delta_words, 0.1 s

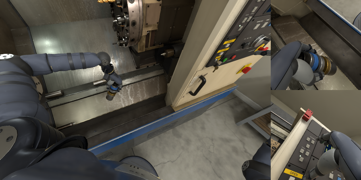R 466 137 355, -35 14 93, -1 -99 15, 96, tips 15 -12 123, 21 106 124, 4 106 125, -13 107 122, -28 104 102. L -152 499 420, -44 89 -10, -87 -45 -21, 42, tips 16 -21 124, 22 -78 125, 4 -78 127, -13 -69 122, -28 -71 109. Base. Head 22 50. Camera 700, 0 77 64, 100 0 0

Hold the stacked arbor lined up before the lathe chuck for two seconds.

R up 18 away 16 tipaway 7 ccw 2 tipleft 1t500500500i500500500r500500500l500500500 L left 45 up 16 away 19 tipnear 1 cw 1 tipleft 4 close 15t502465487i499525494m501516495r500500500l500500500 B500500500
